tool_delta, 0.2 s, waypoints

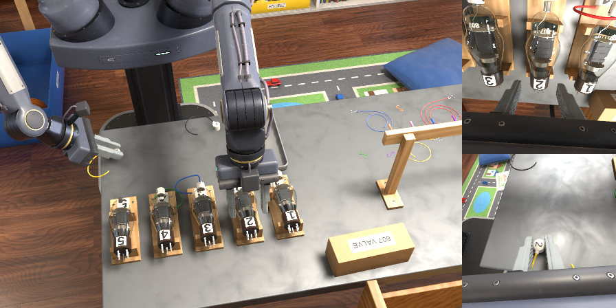R -283 950 811, 66 70 25, 35 0 -94, 17. L 22 874 596, 4 97 -25, 99 0 16, 53. Camera 1768, -1 77 64, 100 1 0

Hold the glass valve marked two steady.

R512501490500499499483 L500500511
